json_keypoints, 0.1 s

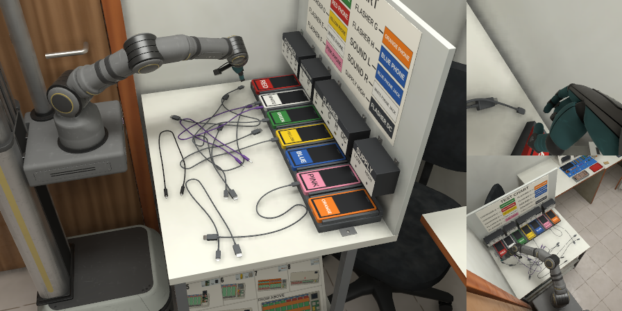R 592 177 878, 31 7 -95, 4 100 9, 12, tips 15 23 90, 14 57 91, 5 37 62. Base. Camera 255 -1233 1760, 16 74 -65, 97 -22 -1
{"arm": {"points": [554.6, 168.3, 991.4, 591.0, 161.3, 876.2, 592.1, 192.9, 879.0], "thumb": [14.8, 22.5, 90.4], "index": [14.5, 57.1, 91.2], "middle": [5.4, 36.5, 62.1]}, "base": [0.0, 0.0, 0.000]}

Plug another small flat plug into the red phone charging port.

{"arm": {"points": [555.3, 177.2, 996.3, 596.2, 174.8, 882.3, 590.4, 206.2, 884.1], "thumb": [14.9, 22.2, 90.4], "index": [14.5, 57.2, 91.2], "middle": [5.4, 36.7, 62.0]}, "base": [0.0, 0.1, 0.000]}
